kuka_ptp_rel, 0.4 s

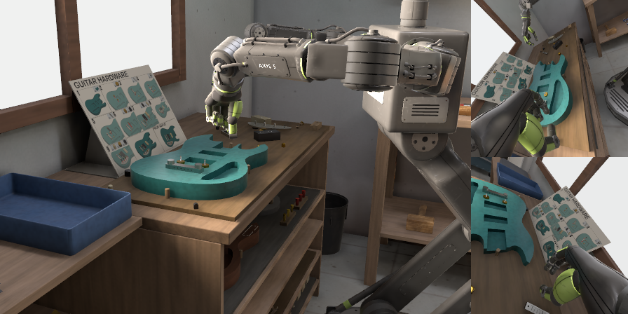R joints 83 80 -76 98 94 -60 -6, 488 -400 184, 0 1 -100, 92 39 0, 27, tips 15 26 124, 24 68 125, 6 68 125, -10 40 66, -21 39 60. L joints 103 55 -102 96 124 -61 -49, 472 188 184, 0 0 -100, -15 99 1, 11, tips 17 -28 106, 17 -65 108, 7 -44 74, -10 -40 66, -21 -39 59. Torso joints 373. Base. Camera 457 1360 496, 0 -96 -29, -100 -1 1

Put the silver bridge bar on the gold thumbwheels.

R: PTP_REL {A1 -6.24, A2 0.87, A3 -0.83, A4 -12.66, A5 9.82, A6 4.41, A7 -19.74}
R: GRIP(27.5)
L: PTP_REL {A1 9.76, A2 2.27, A3 -10.61, A4 13.18, A5 -25.10, A6 13.58, A7 49.16}
